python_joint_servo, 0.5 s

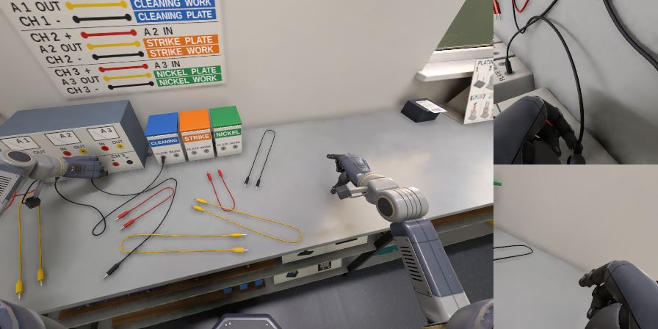R joints 85 36 -79 112 35 -48 12, 535 -276 109, 47 15 -87, 88 0 48, 72, tips 15 -12 123, 16 105 124, 6 44 74, -10 40 66, -21 39 60. L joints 66 74 -82 40 112 -56 -145, 608 566 43, 69 36 -62, -17 92 35, 1, tips 18 -35 107, 18 -57 108, 7 -45 63, -10 -43 56, -22 -42 51. Torso joints 500. Base. Head 0 46. Camera 112 1 583, 70 0 -72, 0 -100 0
right.servo_j([1.477, 0.623, -1.384, 1.962, 0.611, -0.839, 0.214])
right.gripper.move(0.072)
right.move_thumb(0.015, -0.012, 0.123)
right.move_index(0.016, 0.105, 0.124)
right.move_middle(0.006, 0.044, 0.074)
right.move_ring(-0.010, 0.040, 0.066)
right.move_little(-0.021, 0.039, 0.060)
left.servo_j([1.154, 1.287, -1.425, 0.705, 1.960, -0.982, -2.525])
left.gripper.move(0.001)
left.move_thumb(0.018, -0.035, 0.107)
left.move_index(0.018, -0.057, 0.108)
left.move_middle(0.007, -0.045, 0.063)
left.move_ring(-0.010, -0.043, 0.056)
left.move_little(-0.022, -0.042, 0.051)
torso.move(0.500)
base.move(0.000, 0.000, 0.000)
head.move(-0.001, 0.799)

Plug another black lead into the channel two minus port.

right.servo_j([1.470, 0.625, -1.382, 1.957, 0.609, -0.839, 0.216])
right.gripper.move(0.071)
right.move_index(0.016, 0.106, 0.124)
right.move_middle(0.006, 0.043, 0.075)
right.move_ring(-0.009, 0.041, 0.067)
left.servo_j([1.114, 1.291, -1.409, 0.645, 1.969, -0.989, -2.548])
left.gripper.move(0.000)
left.move_thumb(0.021, -0.057, 0.091)
left.move_index(0.024, -0.036, 0.093)
left.move_middle(0.007, -0.045, 0.062)
left.move_little(-0.021, -0.042, 0.052)
head.move(-0.001, 0.801)
